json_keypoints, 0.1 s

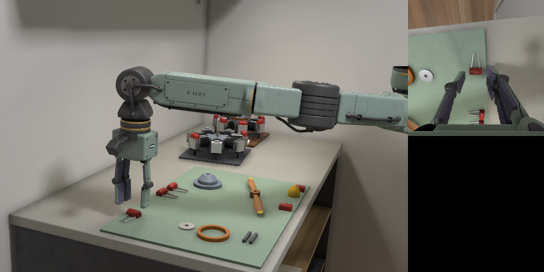R 768 412 51, 0 0 -100, 100 -9 0, 45. Base. Camera 260 1296 442, 36 -90 -24, -92 -38 5
{"arm": {"points": [767.4, 412.0, 170.7, 735.2, 414.9, 50.6, 800.1, 409.0, 50.8]}, "base": [0.0, 0.0, 0.000]}

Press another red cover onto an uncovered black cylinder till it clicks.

{"arm": {"points": [767.3, 412.1, 152.7, 735.2, 415.0, 32.6, 800.1, 408.9, 32.8]}, "base": [-0.2, -0.1, 0.000]}
